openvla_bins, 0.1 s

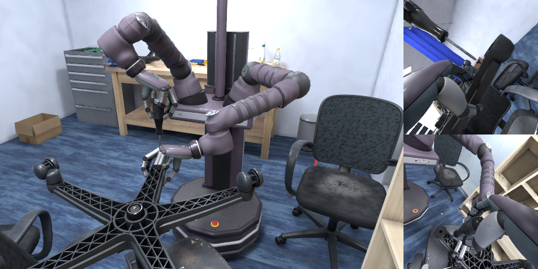R -142 -66 867, 0 91 40, 100 -3 6, 27, tips 16 19 139, 24 61 141, 6 62 141, -9 37 57, -23 36 52. L -155 141 876, -57 82 6, 82 56 14, 44, tips 16 -9 140, 24 -67 142, 6 -70 141, -9 -36 58, -23 -36 52. Camera 1370, 0 -91 -41

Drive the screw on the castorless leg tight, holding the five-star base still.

128 128 128 128 128 128 27 128 128 128 128 128 128 128 128 128 128 128 128 128 128 128 128 128 128 128 128 128 65 128 128 128 128 128 128 128 128 128 128 128 128 128 128 128
